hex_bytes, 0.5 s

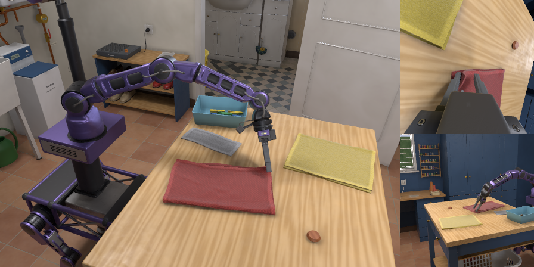R 241 730 863, 15 85 -51, -14 -49 -86, 32. Camera 1626, 0 56 83, 100 0 0

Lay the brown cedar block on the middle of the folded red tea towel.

905A8965988F98D9357EF
